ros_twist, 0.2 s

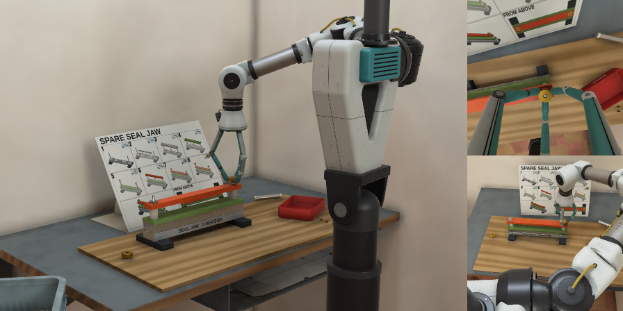R 556 -256 150, 0 -1 -100, -76 -65 1, 24, tips 0 -19 199, 16 10 199, -16 10 199. Base. Camera -739 1330 674, 62 -76 -22, -77 -63 0

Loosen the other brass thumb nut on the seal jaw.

twist: {linear: {x: 0.000, y: 0.000, z: 0.000}, angular: {x: 0.00, y: 0.00, z: 2.06}}
gripper: {position: 0.010}
thumb: {thumb_x: 0.000, thumb_y: -0.005, thumb_z: 0.003}
index: {index_x: 0.000, index_y: -0.002, index_z: -0.002}
middle: {middle_x: 0.000, middle_y: -0.002, middle_z: 0.000}
cmd_vel: {linear: {x: 0.000, y: 0.000}, angular: {z: 0.00}}
